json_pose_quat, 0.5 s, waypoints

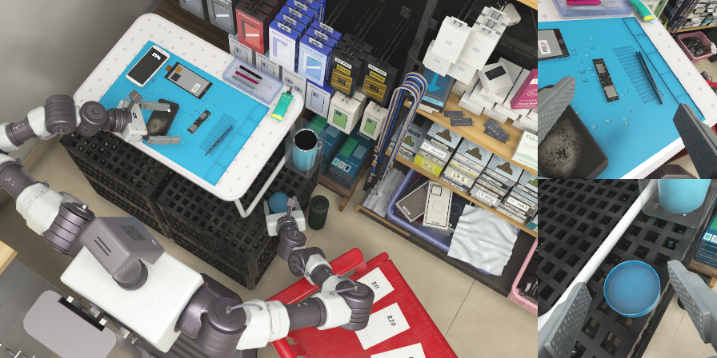R 530 -77 528, 59 53 -61, 67 -74 0, 80. L 471 248 831, 61 -56 -56, -61 -78 11, 104. Camera -63 -432 2473, 31 20 -93, 54 -84 -1
{"right": {"position": [0.530, -0.077, 0.528], "rotation": [0.158, -0.839, -0.321, -0.410], "gripper": 0.080}, "left": {"position": [0.471, 0.248, 0.831], "rotation": [0.199, 0.843, -0.263, 0.424], "gripper": 0.104}}

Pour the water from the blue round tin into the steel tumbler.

{"right": {"position": [0.539, -0.069, 0.497], "rotation": [0.155, -0.840, -0.322, -0.409]}, "left": {"position": [0.471, 0.247, 0.831]}}
